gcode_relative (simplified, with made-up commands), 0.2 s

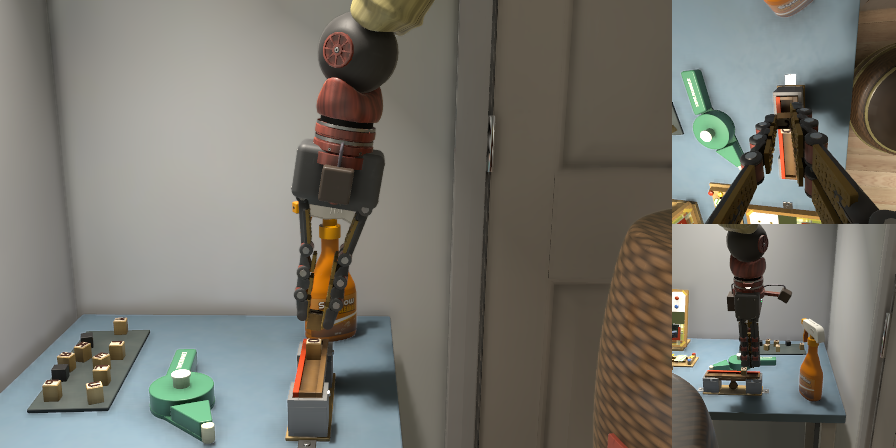R 421 -267 101, 16 -4 -99, -96 23 -16, 15. Base. Camera 542 492 381, -18 -95 -24, -98 19 -1

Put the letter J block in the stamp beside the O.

G91 G1 X-0.9 Y0.2 Z-0.2 A0.0 B0.0 C0.0 S0.4
